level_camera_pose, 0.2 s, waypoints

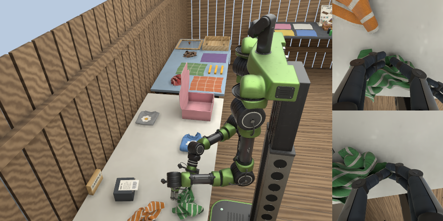R 61 1253 1042, -6 100 2, 37 1 93, 0, tips 0 -3 141, 12 5 143, -12 6 144. L -31 1246 949, -8 100 2, 25 0 97, 8, tips 0 14 145, 12 -12 147, -12 -12 147. Base. Camera 1299, -4 56 82, 100 7 0
R515813511494600502537501593000t500500500i500500500m500500500 L492812487492600502525500597008t500500500i500500500m500500500 B500500500

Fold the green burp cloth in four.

Rt500513493i500489494m500487494 L492811487493600502525500597022t500506500i500493500m500493500
